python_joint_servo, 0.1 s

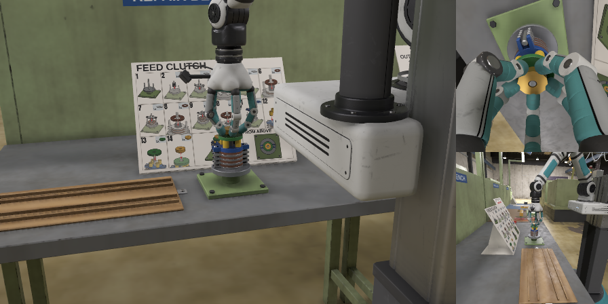R joints -25 29 113 1 37 94, 496 211 141, 0 0 -100, 36 -93 0, 29, tips 0 -21 146, 20 -8 146, 14 18 146, -13 20 145, -21 -7 146. Torso joints 755. Base. Camera -495 430 406, 93 -20 -30, -22 -98 -1
arm.servo_j([-0.443, 0.509, 1.981, 0.010, 0.650, 1.636])
arm.gripper.move(0.029)
arm.move_thumb(0.000, -0.021, 0.146)
arm.move_index(0.020, -0.008, 0.146)
arm.move_middle(0.014, 0.018, 0.146)
arm.move_ring(-0.013, 0.020, 0.145)
arm.move_little(-0.021, -0.007, 0.146)
torso.move(0.755)
base.move(0.000, 0.000, 0.000)

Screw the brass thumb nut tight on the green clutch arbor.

arm.servo_j([-0.443, 0.510, 1.977, -0.004, 0.657, 2.109])
arm.gripper.move(0.014)
arm.move_thumb(0.000, 0.005, 0.129)
arm.move_index(-0.014, 0.010, 0.117)
arm.move_middle(-0.009, -0.013, 0.117)
arm.move_ring(0.007, -0.012, 0.119)
arm.move_little(0.014, 0.007, 0.118)
